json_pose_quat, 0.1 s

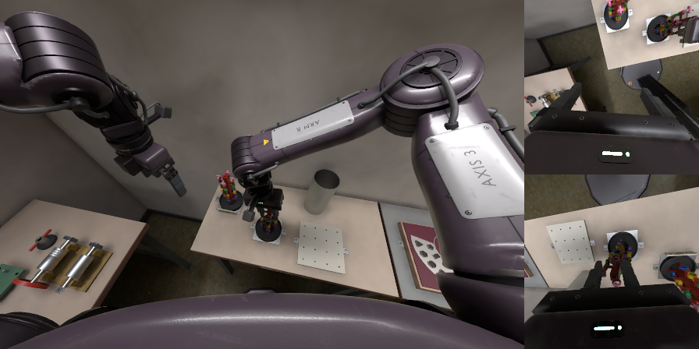R 394 -26 215, -5 -19 -98, 26 95 -19, 34. L 394 242 404, 0 0 -100, -50 -87 0, 110. Base. Camera 132 2 756, 62 -1 -78, -2 -100 0
{"right": {"position": [0.394, -0.026, 0.215], "rotation": [0.011, -0.133, -0.986, 0.096], "gripper": 0.034}, "left": {"position": [0.394, 0.242, 0.404], "rotation": [0.001, -0.966, 0.259, 0.001], "gripper": 0.110}, "base": [0.000, 0.000, 0.000]}

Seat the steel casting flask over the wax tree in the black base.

{"right": {"position": [0.407, -0.042, 0.244], "rotation": [0.014, -0.198, -0.976, 0.087]}}
